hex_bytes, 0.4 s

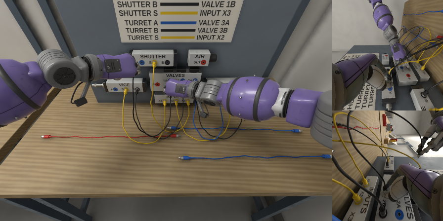R 22 398 533, -13 55 83, -98 -20 -3, 3, tips 17 35 124, 16 62 126, 7 45 63, -10 43 56. L -112 268 456, 11 55 83, -98 20 -1, 2, tips 15 -35 124, 16 -59 126, 7 -45 65, -10 -42 58. Base. Head 0 45. Camera 528, 0 70 71, 100 0 0

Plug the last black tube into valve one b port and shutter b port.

883804553800800800E617EF7D28017F18417F68017F38508007D784380E7997FB800800800FE7800800800800800800800800800800800800800800800800800
